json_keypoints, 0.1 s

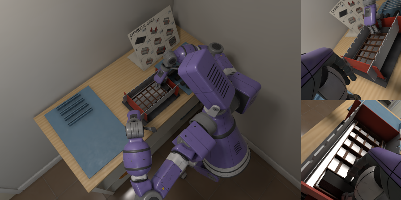R 458 -52 96, -1 -23 -97, 2 97 -23, 20, tips 15 29 124, 24 63 125, 6 65 125, -10 42 59. L 319 292 252, 0 0 -100, -82 57 0, 28, tips 15 -25 125, 23 -68 126, 6 -68 126, -10 -40 66. Base. Camera 18 505 1222, 32 -33 -89, -69 -72 1
{"right": {"points": [459.1, -25.0, 212.4, 457.6, -72.0, 100.2, 458.5, -32.9, 91.0], "thumb": [15.2, 28.8, 124.1], "index": [23.7, 63.4, 124.7], "middle": [6.5, 64.6, 124.8], "ring": [-9.9, 41.5, 59.3]}, "left": {"points": [318.9, 292.2, 371.8, 298.9, 306.0, 251.9, 338.2, 278.8, 251.7], "thumb": [15.0, -25.4, 124.6], "index": [23.4, -68.0, 125.6], "middle": [6.2, -68.3, 125.6], "ring": [-10.1, -40.3, 65.8]}, "base": [0.0, 0.0, 0.000]}

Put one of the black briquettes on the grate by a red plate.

{"right": {"points": [459.3, -24.1, 215.4, 457.6, -72.2, 103.4, 458.5, -31.4, 93.8], "thumb": [15.2, 28.0, 123.9], "index": [23.7, 64.9, 124.7], "middle": [6.5, 66.2, 124.8], "ring": [-9.9, 40.5, 60.3]}, "left": {"points": [319.0, 292.1, 371.8, 298.9, 306.1, 251.9, 338.4, 278.7, 251.7], "thumb": [15.1, -24.9, 124.6], "index": [23.4, -67.9, 125.6], "middle": [6.2, -67.7, 125.6], "ring": [-10.1, -40.3, 65.9]}, "base": [0.0, -0.1, 0.000]}
